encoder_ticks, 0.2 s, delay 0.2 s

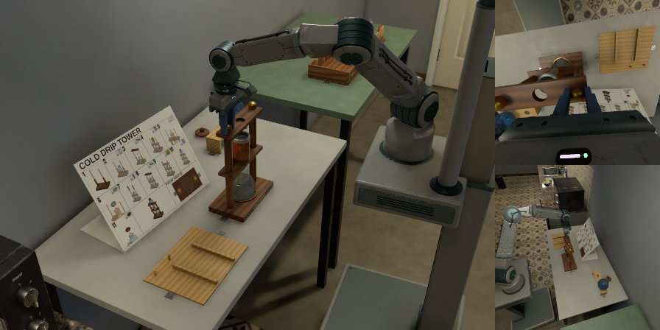R joints -64 44 -59 87 39 71 7, 552 254 320, 0 0 -100, 14 99 0, 27. Torso joints 597. Base. Camera -68 1550 1167, 33 -76 -56, -92 -39 -1
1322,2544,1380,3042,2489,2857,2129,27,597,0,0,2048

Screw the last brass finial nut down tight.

1284,2598,1287,3043,2565,2896,2539,16,598,0,0,2048
